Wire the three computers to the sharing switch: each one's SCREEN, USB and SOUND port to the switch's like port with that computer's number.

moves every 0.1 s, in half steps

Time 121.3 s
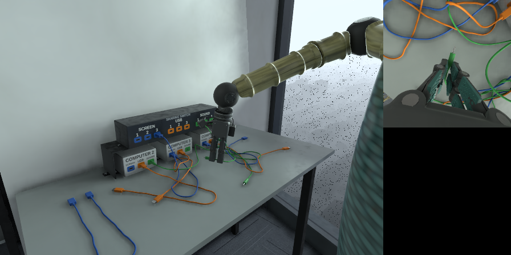C518 R522592446489599504530500595010e641489452

R462506533501560504500e466498503
R464506535501560504500e463498503
R469506532501554504500e466502503
R474506527501546504500
R475508532503532503500
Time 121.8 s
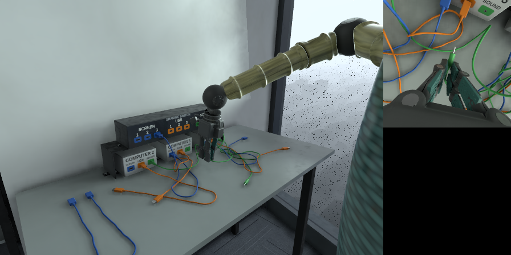C518 R514594455489599510572500569010e631489452

R472516543501518501500
R475524557501510501500e473522505
R487526568e486530506
R493522565e490524504
R488514553e483516503
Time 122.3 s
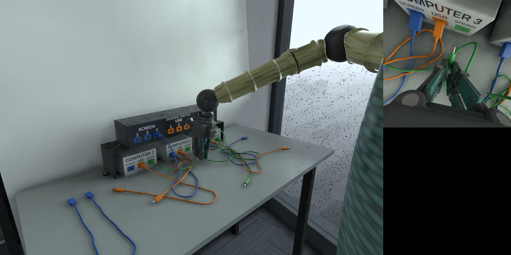C518 R509600472490599512577501564010e625494454

R486508531e484512502
R492502511
hold
R501498501
hold
